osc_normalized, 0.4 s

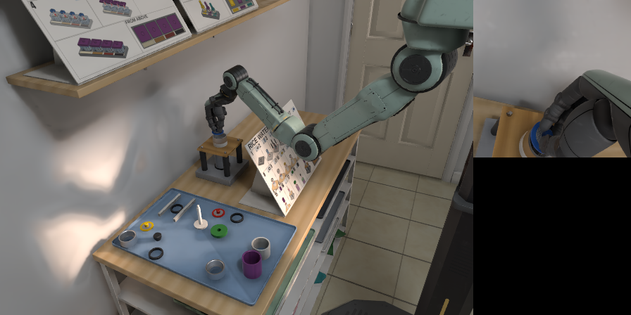R 779 -55 221, -1 0 -100, 96 -29 -1, 5, tips 19 42 148, 31 65 149, 8 66 149, -13 51 69. Base. Camera -70 902 877, 53 -66 -53, -80 -59 -6

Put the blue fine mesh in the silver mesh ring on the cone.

[0.030, -0.057, -0.028, 0.000, 0.000, 0.000, 1.00, 0.000, 0.000, 0.000, 0.000, 0.000, 0.000, 0.000, 0.000, 0.000, 0.000, 0.000, 0.000, 0.000, 0.000, 0.000]
